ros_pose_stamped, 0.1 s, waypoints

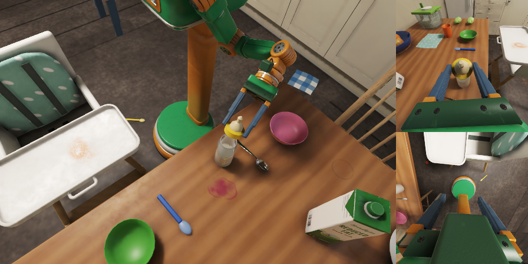R 274 52 287, 0 0 -100, 0 -100 0, 80. L 152 445 154, 85 24 -47, 28 -96 1, 52. Camera 445 625 690, -33 -37 -87, -79 61 4
right_pose: {position: {x: 0.2736, y: 0.0519, z: 0.2868}, orientation: {x: 1.000, y: 0.000, z: 0.000, w: 0.001}}
right_gripper: {position: 0.0800}
left_pose: {position: {x: 0.1516, y: 0.4450, z: 0.1544}, orientation: {x: -0.847, y: -0.124, z: -0.512, w: 0.069}}
left_gripper: {position: 0.0519}

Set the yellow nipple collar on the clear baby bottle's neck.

right_pose: {position: {x: 0.2741, y: 0.0522, z: 0.2867}, orientation: {x: 1.000, y: 0.000, z: 0.000, w: 0.000}}
left_pose: {position: {x: 0.1683, y: 0.4498, z: 0.1437}, orientation: {x: -0.823, y: -0.120, z: -0.551, w: 0.074}}
left_gripper: {position: 0.0420}
